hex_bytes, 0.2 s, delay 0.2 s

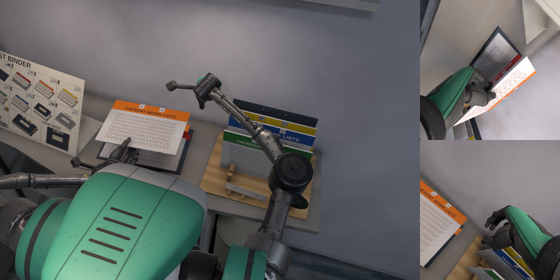R 19 909 902, 1 99 10, 5 -10 99, 18, tips 15 30 124, 24 63 125, 6 64 125, -10 41 66, -22 39 60. L -239 1084 862, 38 -18 91, 3 -98 -20, 0, tips 15 -38 124, 21 -53 126, 4 -51 124, -13 -48 121, -27 -48 108. Base. Camera 2050, 4 77 63, 100 -5 0

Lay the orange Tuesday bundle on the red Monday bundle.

800800800800800800D008008008008008008008008008008008008008008008007F576B7F48637FB809FFF800800800800800800800800800800800800800800800800800800
